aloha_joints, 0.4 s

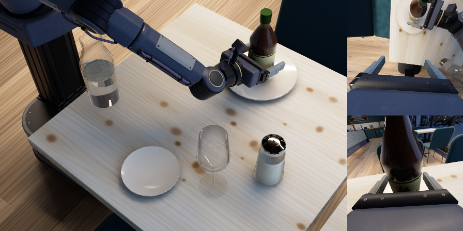R joints 0 91 8 44 63 54 53, 663 109 817, 18 95 -26, 98 -18 0, 96. L joints -18 30 -2 85 -19 72 24, 496 133 1047, 0 0 -100, 0 -100 0, 110. Torso joints 524. Camera 1107 -783 1783, -42 47 -78, 79 61 -6
[-0.318, 0.527, -0.033, 1.478, -0.336, 1.257, 0.412, 1.00, 0.006, 1.583, 0.133, 0.760, 1.105, 0.939, 0.929, 0.87, 0.524]

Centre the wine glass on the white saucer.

[-0.318, 0.527, -0.033, 1.478, -0.336, 1.257, 0.412, 1.00, 0.060, 1.537, 0.131, 0.832, 1.096, 0.961, 0.889, 0.87, 0.524]
